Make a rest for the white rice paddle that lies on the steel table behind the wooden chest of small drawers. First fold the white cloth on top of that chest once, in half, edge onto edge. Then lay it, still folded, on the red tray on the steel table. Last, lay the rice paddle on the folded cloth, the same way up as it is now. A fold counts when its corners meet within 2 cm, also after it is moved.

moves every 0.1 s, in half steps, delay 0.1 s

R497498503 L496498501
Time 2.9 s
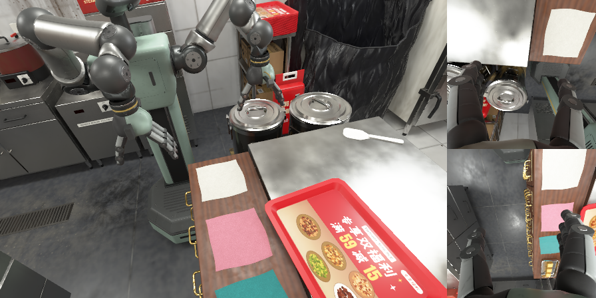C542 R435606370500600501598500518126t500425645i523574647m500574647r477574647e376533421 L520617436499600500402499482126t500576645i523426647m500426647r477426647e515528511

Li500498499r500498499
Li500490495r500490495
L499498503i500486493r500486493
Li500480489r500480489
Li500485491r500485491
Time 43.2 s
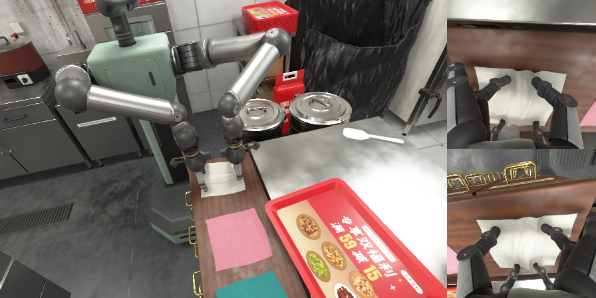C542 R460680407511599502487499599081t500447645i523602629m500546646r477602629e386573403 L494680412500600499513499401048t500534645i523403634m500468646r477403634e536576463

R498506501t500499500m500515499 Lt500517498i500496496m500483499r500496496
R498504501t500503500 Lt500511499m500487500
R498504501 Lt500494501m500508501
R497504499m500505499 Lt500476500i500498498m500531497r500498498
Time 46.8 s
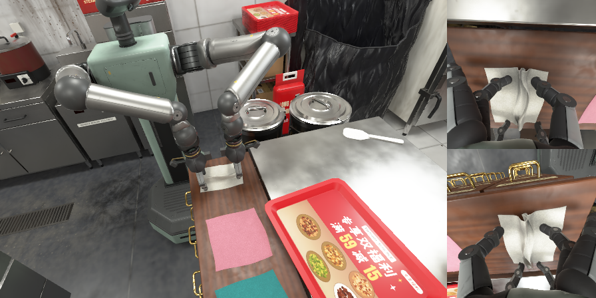C542 R461677405510599502487499599064t500458645i523603629m500540647r477603629e386572403 L494678412500600500513500401038t500528645i523400632m500473646r477401632e536575464

R497492503t500499500 L499496503t500512500m500489500r500496497
R497488503 L499492503t500512500m500488500r500498498
R498486501 L498488501t500512500m500488500
R498488501 L498488501t500513500m500488500r500499499
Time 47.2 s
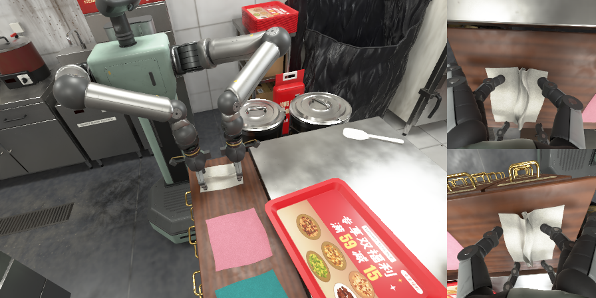C542 R461675405510599502487499599065t500458645i523603629m500541647r477603629e386570404 L494676412500600500513500401064t500541645i523400632m500459647r477399631e536575464

R496492501 L498492501t500513500m500488500
Lt500512500m500489500
hold
hold
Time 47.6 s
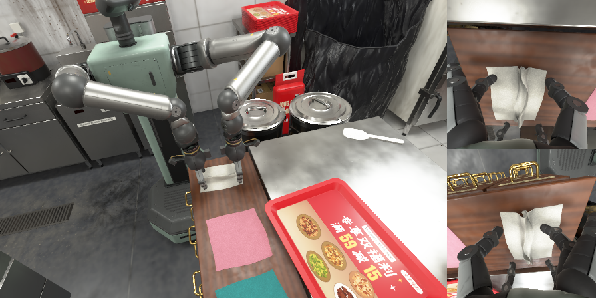C542 R461674405510599502487499599065t500458645i523603629m500541647r477603629e385570404 L494676412500600500513500401090t500554645i523400632m500446647r477399630e536574464

R499500503
R498492505500504500500 L497488499500506500500
R492476512498516501500 L495468493500516504500
R487466517498526501500 L494456489500526506500
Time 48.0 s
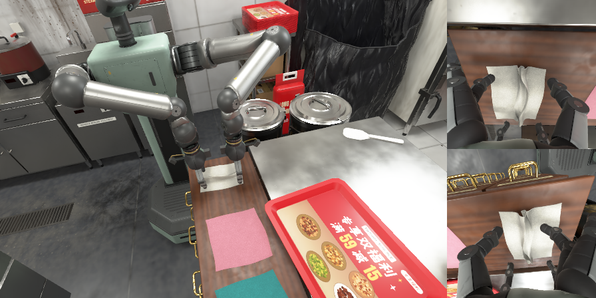C542 R461672406510600501493500600065t500458645i523603629m500541647r477603629e385569404 L494673411498600500508500400093t500556645i523400632m500445647r477399630e537573465

R489470521500530500500 L493464488500530506500
R492480520500532500500 L490478484500532506500
R494492517501534502500 L491492486502534506500
R494496519501534502500 L491496486502534506500
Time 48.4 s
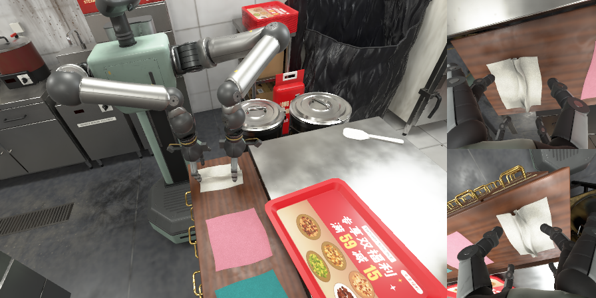C542 R459668410509600499517500599065t500458645i523603629m500541647r477603629e383568403 L492668408494600501483500401093t500556645i523400632m500445647r477399630e536571464

R495498521500532500500 L489498487500532506500
R495498521500532500500 L486498486500532506500
R498500518501534502500e510504505 L484498487502534506500
R500500517501532502500 L484498487502532506500
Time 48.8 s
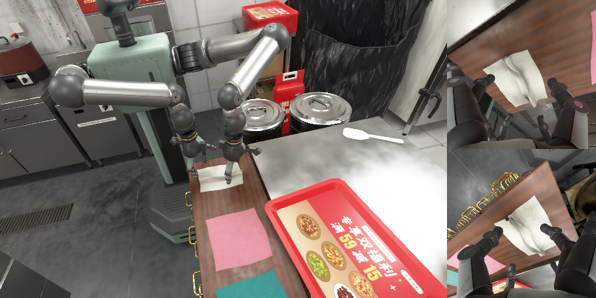C542 R459668414508600497541500591065t500458645i523603629m500541647r477603629e385569403 L490668405490599505459500409093t500556645i523400632m500445647r477399630e534571460

R500498517500532500500 L485498488502532506500
R500498517500532500500 L483498489504534505500
R501498515501534502500 L481498490504534505500
R503498514501534502500 L479498491504532505500e478488470
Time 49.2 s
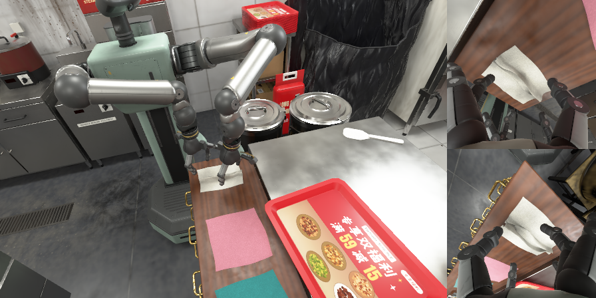C542 R459667417506600495563500578065t500458645i523603629m500541647r477603629e387571404 L486668402488599511437500423093t500556645i523400632m500445647r477399630e530569454

R503498514500532500500e513504506 L480498492504532505500e476488470
R502498512500532500500e512494510 L478498493504532505500e475490467
R503498509502534499500e516490513 L479498495506532504500
R505500509502534499500e515496512 L479498495505534502500
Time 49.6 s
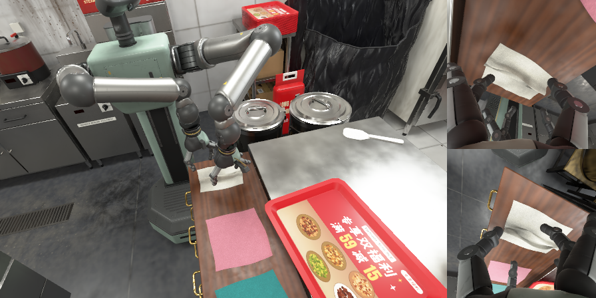C542 R460667419504600495581500559065t500458645i523603629m500541647r477603629e390570406 L482668400487598517420500441093t500556645i523400632m500445647r477399630e525567448

R505500509500532500500e514508508 L477498496505534502500
R505498509500532500500e513512506 L475498496505532502500
R505498507502532499500e513508506 L476498498505532502500
R506498504502534499500e512496510 L477498500505534502500
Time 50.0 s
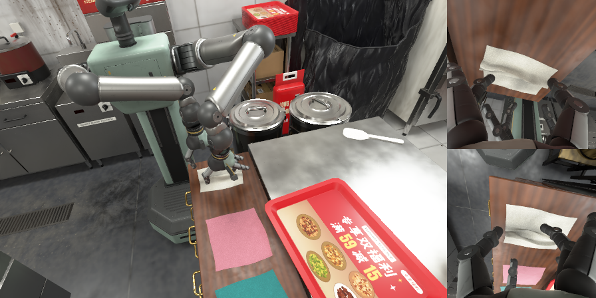C542 R462668420503600495593500537065t500458645i523603629m500541647r477603629e393571408 L477668399491597524407501463093t500556645i523400632m500445647r477399630e518565441

R505498502500534500500 L477498502505532502500
R505498502500528500500e512498510 L480498503505528502500
L488498502
R499498503500502500500
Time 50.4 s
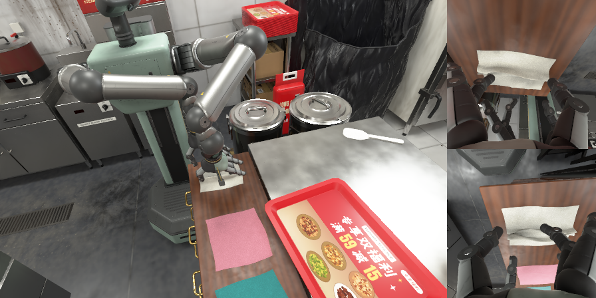C542 R463668421501600495598500518065t500458645i523603629m500541647r477603629e395570410 L474668400495596529402500482093t500556645i523400632m500445647r477399630e513563436

L498498501500500500500
hold
hold
R498512501t500503500m500497500 L501512502
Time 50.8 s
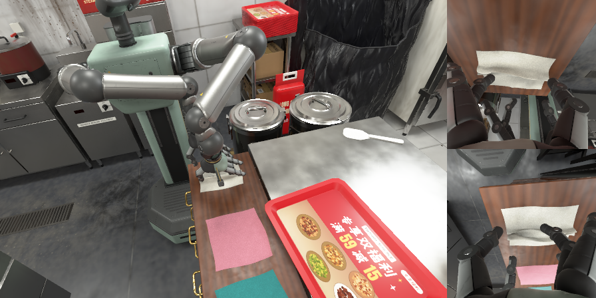C542 R463668421501600495598500519065t500458645i523603629m500541647r477603629e395570410 L474668400494596529402500482093t500556645i523400632m500445647r477399630e512563436

R501526502t500505500m500495500 L504526500
R501532502t500503500 L504534499
R500532500t500514498i500496503m500480496r500496503 L500532500
R498530501t500502500i500499500m500498500r500499500 L497528503
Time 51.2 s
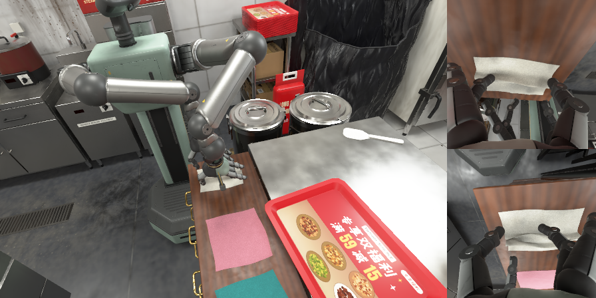C542 R464674421501600495598500519052t500463645i523602630m500533646r477602630e396575410 L475675399494595529402500482093t500556645i523400632m500445647r477399630e512568434

R497524503i500501499r500501499 L497524503
R497518503 L499518503
R498514501 L498514501
R498510501m500502500e501518497 L498510501
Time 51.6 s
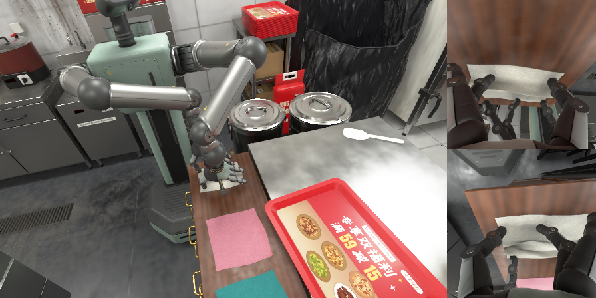C542 R464679421501600495598500519053t500463645i523603629m500534647r477603629e397578410 L475679399494596529402500482093t500556645i523400632m500445647r477399630e512570433

R498508501e498520494 L498506501
L499504503
hold
hold
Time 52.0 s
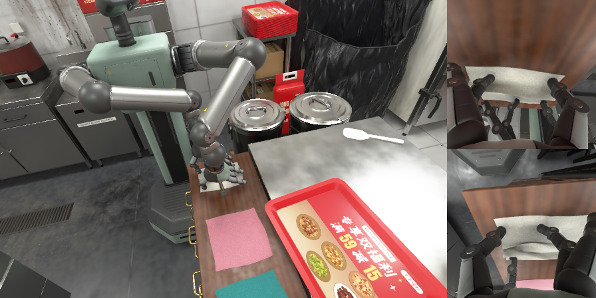C542 R464680421501600495598500519054t500463645i523603629m500535646r477603629e397580409 L475680399494596529402500482094t500556645i523400632m500445646r477399630e512571433

Rm500502501
L498506501
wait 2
Rt500499501 L500506494
Rm500503501 L503506484m500500501
L504506475t500501499
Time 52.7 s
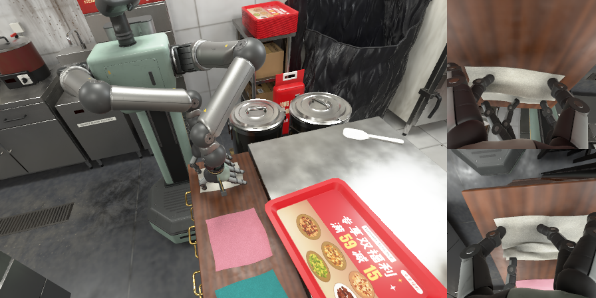C542 R464680421501600495598500519054t500463645i523603629m500535646r477603629e397580409 L475680398494596529402500482095t500557645i523400632m500444646r477399630e511571432

L504506471
Rt500498500m500503501 L506506470
L506504470m500503501
L506504470
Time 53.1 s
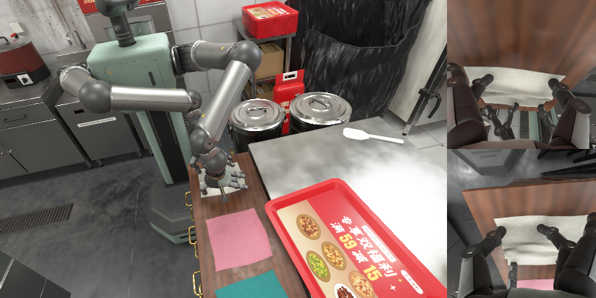C542 R464680421501600495598500519054t500463645i523603629m500535646r477603629e397580409 L476680391495595529402500481097t500558644i523400632m500443647r477399630e507572429

L505504473t500499501
Rm500504501 L504504475t500498501i500497497r500499499
L502504482t500494501i500498498m500508501r500500499
L501504491t500489501i500501501m500515501r500503503
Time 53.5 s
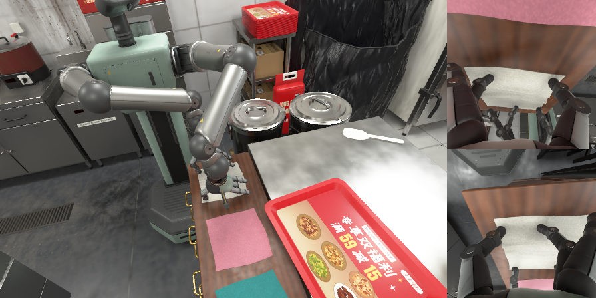C542 R464680421501600495598500519054t500463645i523603629m500535646r477603629e397580409 L477680386495595529402500481095t500557645i523401632m500444647r477399631e504572426

Lt500486501i500504503m500521500r500506505
Rm500504501 L500506500t500488501i500506505m500517500r500507505
Rm500505501 Lt500492500i500507505m500510500r500507505
Lt500493500i500507505r500506504
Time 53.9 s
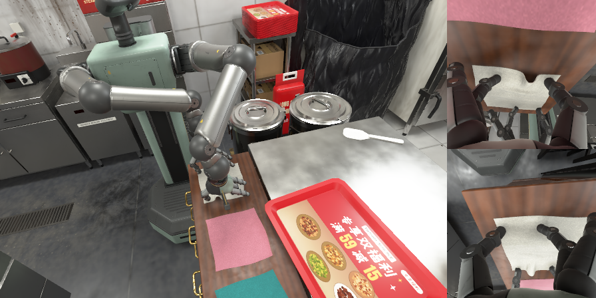C542 R464680421501600495598500519054t500463645i523603629m500535647r477603629e397580409 L477680386494596529402500482075t500549645i523406637m500457647r477407637e504572426

Li500504503m500502500r500506504
Lm500503500r500504502
Lt500495500i500498498m500502500r500501500
L499504503i500495496r500498498
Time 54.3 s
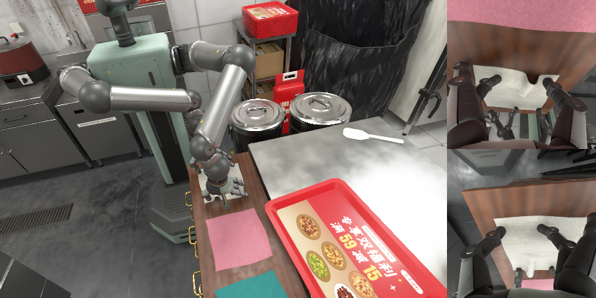C542 R464680421501600495598500519055t500463645i523603629m500535647r477603629e397580409 L477680386494596529402500482073t500547645i523410639m500457646r477413640e504572426

R499498503m500505501 L499498503t500496500i500494495m500501500r500495497
R497490503 L499488503i500492494r500494496
R497480503 L496478501i500492494r500494496
R497474503t500501500m500498500 L496472501t500502500i500488490m500498500r500489492
